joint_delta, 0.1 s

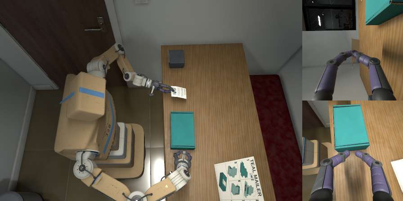R joints 94 35 -93 70 -56 28 145, 528 -163 155, 14 63 -76, 98 -19 2, 13, tips 0 -15 146, 0 14 147. L joints 24 59 -68 127 41 -30 39, 477 242 164, 95 -29 -12, -13 0 -99, 0, tips 0 4 145, 0 -6 146. Torso joints 456. Base. Camera 374 -397 1501, -2 39 -92, 100 0 -3

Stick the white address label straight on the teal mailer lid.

R500501500500500500500501i500501500 L522389503494496417427501t500475484i500537473 B500500500
